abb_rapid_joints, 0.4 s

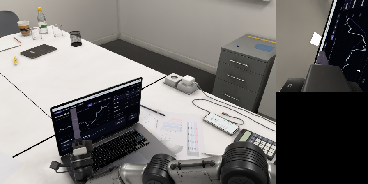R joints 23 75 37 21 33 -97 57, 577 -392 212, 22 -69 69, 22 -65 -73, 0. Camera 371 247 694, -1 -85 -53, -100 0 1
MoveAbsJ [23.4,74.6,37.4,20.7,33.5,-96.7,56.5], vmax, fine, tool0;
g_MoveTo 0.0;

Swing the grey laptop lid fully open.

MoveAbsJ [23.3,75.3,36.1,22.2,37.8,-87.4,58.1], vmax, fine, tool0;
